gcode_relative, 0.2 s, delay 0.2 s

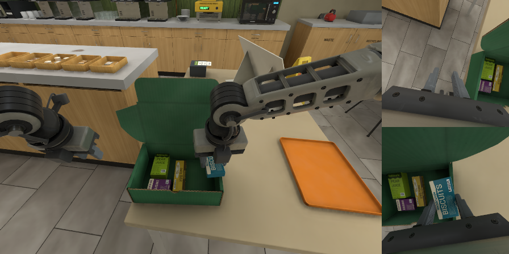R 403 -60 884, 19 1 -98, 10 -99 1, 46. L 411 267 904, 38 -1 -93, -3 -100 0, 32. Base. Head 0 40. Camera 125 0 1240, 77 0 -64, 0 -100 0

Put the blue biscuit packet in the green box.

T1 G91 G1 X0.6 Y1.9 Z-37.1 A-0.1 B0.1 C-0.2 S43.2
